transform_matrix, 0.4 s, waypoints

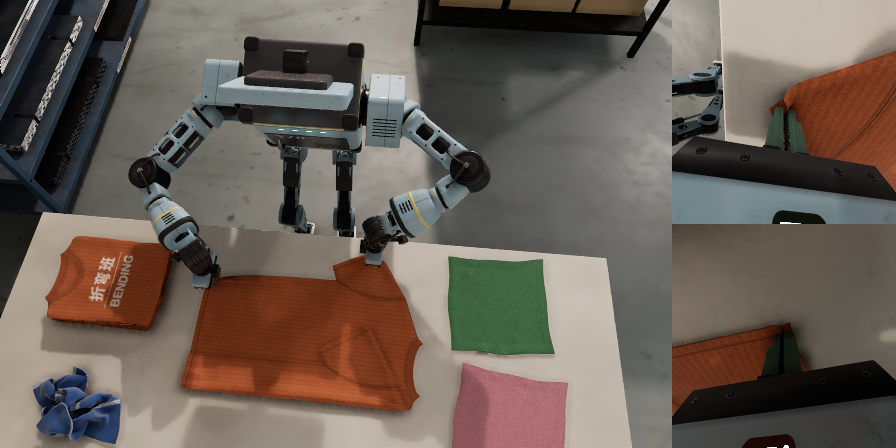R 552 -258 834, -1 1 -100, -100 0 1, 3. L 431 247 835, 0 -1 -100, 100 -1 0, 4. Base. Camera 1113 243 2418, -45 -7 -89, -11 99 -3
right matrix: 0.000 -1.000 -0.007 0.552 -1.000 0.000 0.005 -0.258 -0.005 0.007 -1.000 0.834; gripper: 0.003
left matrix: 0.012 1.000 0.002 0.431 1.000 -0.012 -0.009 0.247 -0.009 0.002 -1.000 0.835; gripper: 0.004
base: 0.000 0.000 0.000

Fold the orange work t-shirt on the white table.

right matrix: -0.009 -1.000 -0.006 0.540 -1.000 0.009 -0.005 -0.259 0.006 0.006 -1.000 0.837; gripper: 0.000
left matrix: 0.005 1.000 -0.005 0.419 1.000 -0.005 -0.002 0.248 -0.002 -0.005 -1.000 0.838; gripper: 0.006
base: 0.001 0.000 0.000
